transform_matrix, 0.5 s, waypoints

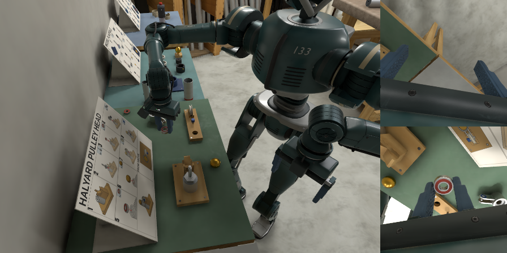R 453 -190 160, -1 -1 -100, 46 -89 0, 31. L 350 248 214, -1 0 -100, 0 100 0, 110. Base. Camera 773 333 746, -46 -55 -69, -75 66 -2
right matrix: 0.888 0.460 -0.009 0.453 0.460 -0.888 -0.009 -0.190 -0.012 0.004 -1.000 0.160; gripper: 0.031
left matrix: -1.000 0.001 -0.007 0.350 0.001 1.000 -0.004 0.248 0.007 -0.004 -1.000 0.214; gripper: 0.110
base: 0.000 0.000 0.000

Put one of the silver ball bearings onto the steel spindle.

right matrix: 0.831 0.556 -0.003 0.489 0.556 -0.831 -0.007 -0.050 -0.006 0.004 -1.000 0.174; gripper: 0.000
left matrix: -1.000 0.001 -0.007 0.350 0.001 1.000 -0.006 0.248 0.007 -0.006 -1.000 0.214
